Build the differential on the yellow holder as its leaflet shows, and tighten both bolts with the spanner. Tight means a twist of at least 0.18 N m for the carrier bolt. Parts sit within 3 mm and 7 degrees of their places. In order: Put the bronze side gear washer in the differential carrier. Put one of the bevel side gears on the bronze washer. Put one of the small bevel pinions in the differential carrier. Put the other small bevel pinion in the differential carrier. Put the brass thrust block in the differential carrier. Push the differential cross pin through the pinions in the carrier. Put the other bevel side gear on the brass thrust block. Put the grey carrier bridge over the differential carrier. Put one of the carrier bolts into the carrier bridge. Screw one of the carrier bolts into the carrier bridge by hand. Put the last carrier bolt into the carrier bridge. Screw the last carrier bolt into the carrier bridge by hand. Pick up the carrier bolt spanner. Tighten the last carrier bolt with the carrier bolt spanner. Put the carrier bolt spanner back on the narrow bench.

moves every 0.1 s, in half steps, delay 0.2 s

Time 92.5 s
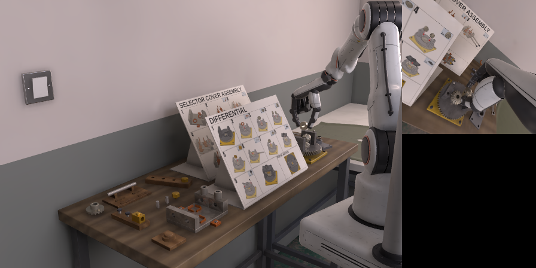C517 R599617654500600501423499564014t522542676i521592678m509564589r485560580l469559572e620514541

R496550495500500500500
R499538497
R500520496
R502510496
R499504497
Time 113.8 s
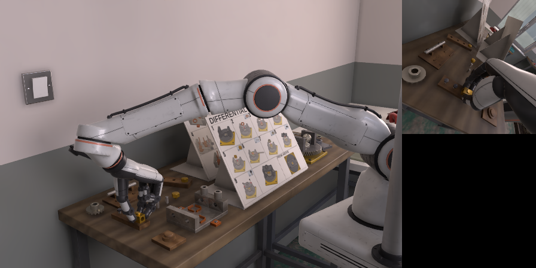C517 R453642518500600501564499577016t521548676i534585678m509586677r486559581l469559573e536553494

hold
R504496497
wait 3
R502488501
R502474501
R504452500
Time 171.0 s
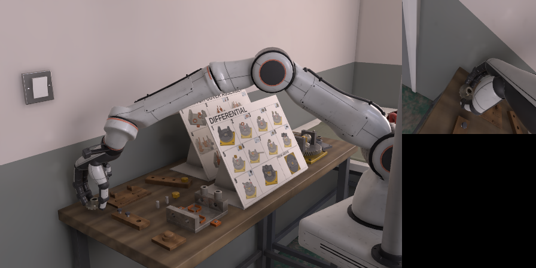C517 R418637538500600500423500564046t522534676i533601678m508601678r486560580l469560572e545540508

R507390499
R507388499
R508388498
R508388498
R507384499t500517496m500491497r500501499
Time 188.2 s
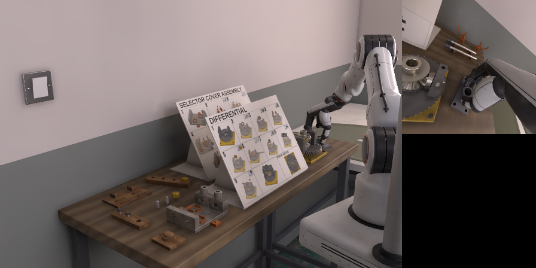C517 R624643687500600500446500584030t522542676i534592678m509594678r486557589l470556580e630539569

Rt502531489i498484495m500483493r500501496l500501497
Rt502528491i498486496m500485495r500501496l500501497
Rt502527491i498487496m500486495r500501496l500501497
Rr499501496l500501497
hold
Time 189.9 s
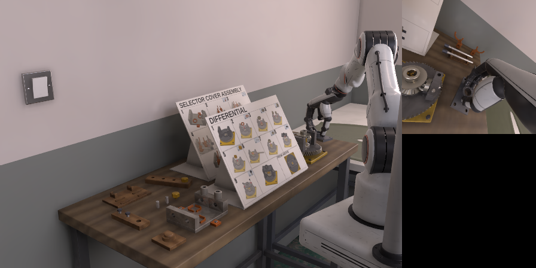C517 R624628687500600500446500584030t521542676i534592678m509594678r486561579l469559572e629535565

R497410489500506500500t504538486
R493422471500514500500
R487432457500524500500
R486452451500530500500
R488472455499534497500
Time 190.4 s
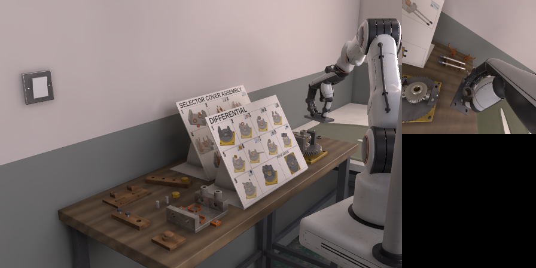C517 R623610682499600501455499590030t521542676i534592678m509594678r486561579l469559572e626523555

R490490460498536499500
R490492465498536499500
R492494464499534497500
R490494465499534497500
R490494465499536497500
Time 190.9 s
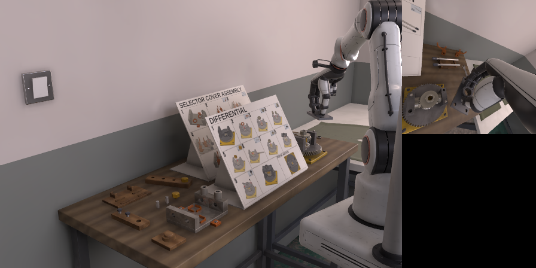C517 R620607670499600500492500600030t521542676i534592678m509594678r486561579l469559572e621513540

R490494467499534497500
R491494466499534497500
R491494466499534497500
R491496466499536497500
R491496466498536499500
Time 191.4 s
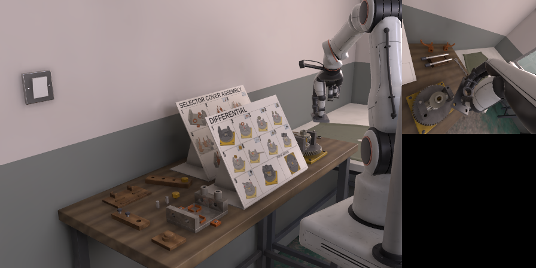C517 R618607662499600501522500598030t521542676i534592678m509594678r486561579l469559572e616509531

R490496465498534499500
R489498462499536497500
R490502456497534496500
R489506453497532496500
R490506460498524499500
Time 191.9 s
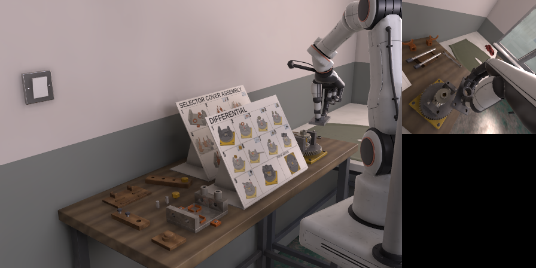C517 R615607652499600501554499584030t521542676i534592678m509594678r486561579l469559572e613507525

R494502474498514499500
R499500486
hold
hold
hold
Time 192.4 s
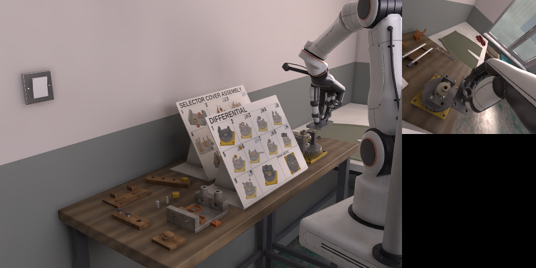C517 R613609646500600501564500577030t521542676i534592678m509594678r486561579l469559572e612506523

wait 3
R501498498
hold
hold
Rt505538485
hold
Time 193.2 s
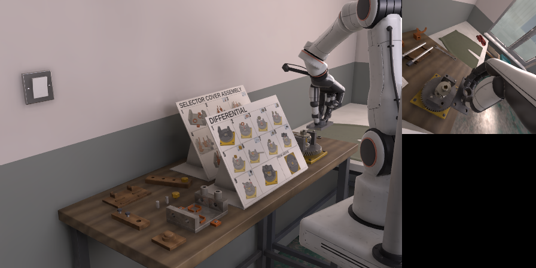C517 R613610646500600500564500577030t521542676i534592678m509594678r486561579l469559572e612506523

R498494499
R491498504
R482502513500502500500
R471504523
R460506531502502501500
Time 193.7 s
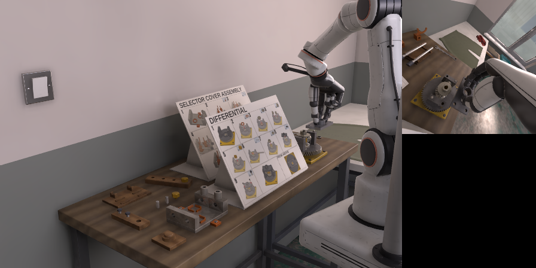C517 R611610648500600500564500577030t522542676i534592678m509594678r486561579l469559572e612507525

R454508534502502501500
R458510532
R473514520501502503500
R488516509
R497512501502500501500
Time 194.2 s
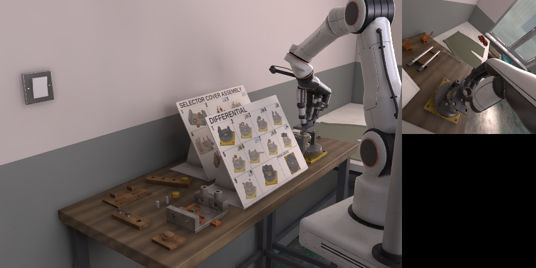C517 R601614656499600500566501576030t522542676i534592678m509594678r486561579l469559572e607511535

R500504500
R501498498
hold
hold
hold
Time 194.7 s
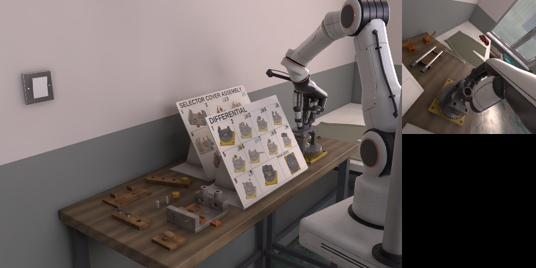C517 R600617657499600500566500576030t522542676i534592678m509594678r486561579l469559572e607512536

R502498496
R502502496
R501504498
R499504497
R499504497
R502506496
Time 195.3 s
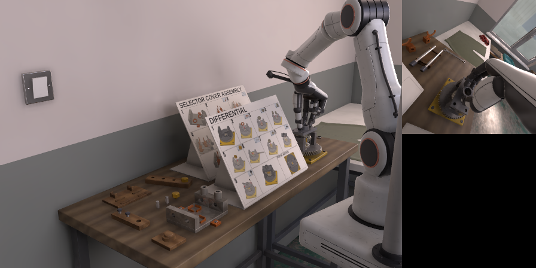C517 R600618657499600500566500576030t522542676i534592678m509594678r486561579l469559572e607512537

R501506498
R501506498t504537486m499479491
R501502498
hold
hold
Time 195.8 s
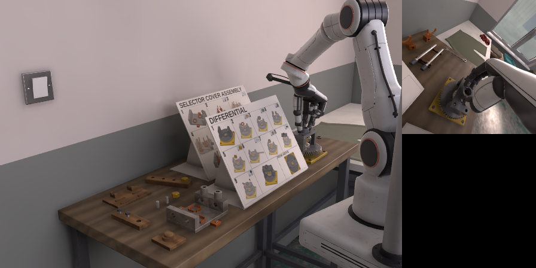C517 R600621657499600501565500576030t522542676i534592678m509594678r486561579l469559572e607512537

R501496498
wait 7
R501498498t503527491i498487496m500485494
Rt501508498i499496499m500496499
Rt500499500i500501500m500501500
Rt500499500i500502500m500501500
Rt500499500i500502500m500502500r501500500l499500500
Rt500499500i500502500m500502500
Rt500493500i500506500m500506500r500499502l500499502
Rt500492500i500507500m500508500r499498506l501499504
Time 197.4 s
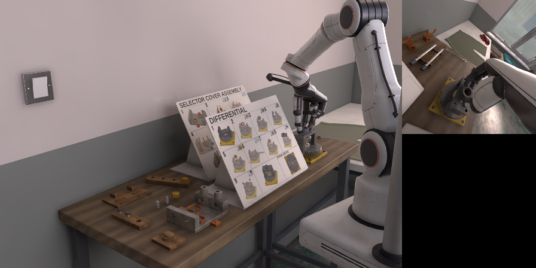C517 R601620657499600501566500576036t521538677i534595678m509597678r487561579l468559572e607512537

Rt500494500i499504500m500505500r500495507l502497508
Rt500499500r500498508l501499505
hold
Rr499501505l500500502
hold
